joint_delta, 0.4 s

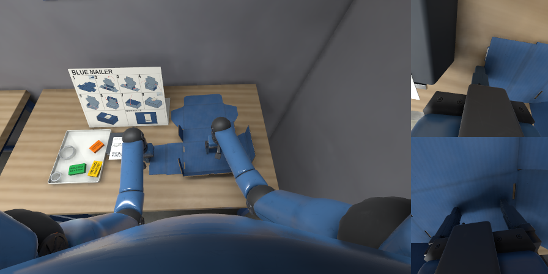R joints -19 14 74 0 -87 16, 491 -75 15, 0 0 -100, 5 -100 0, 93. L joints 7 4 86 -1 -89 -4, 455 267 13, 1 2 -100, 6 -100 -2, 0. Torso joints 819. Base. Head -2 61. Camera 89 0 877, 49 -2 -87, -3 -100 0

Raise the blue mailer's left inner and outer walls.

R501506464501527499501 L487501549508446513500 T499 B500500500 E500500
